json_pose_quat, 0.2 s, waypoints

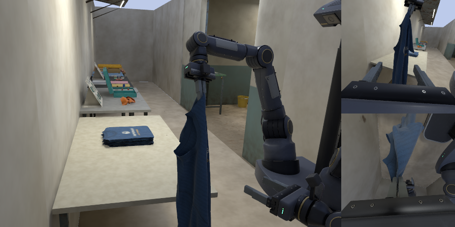R 496 -61 519, 6 53 -84, -95 -23 -21, 3. L 417 226 321, 42 -91 1, -91 -42 -1, 79. Base. Camera 839 832 706, -24 -94 -26, -97 24 4
{"right": {"position": [0.496, -0.061, 0.519], "rotation": [0.241, -0.771, 0.572, 0.142], "gripper": 0.003}, "left": {"position": [0.417, 0.226, 0.321], "rotation": [0.381, 0.592, -0.382, 0.598], "gripper": 0.079}, "base": [0.000, 0.000, 0.000]}

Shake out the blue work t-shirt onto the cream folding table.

{"right": {"position": [0.498, -0.060, 0.513], "rotation": [0.224, -0.818, 0.512, 0.135], "gripper": 0.000}, "left": {"position": [0.417, 0.224, 0.306], "rotation": [0.379, 0.594, -0.379, 0.600]}}
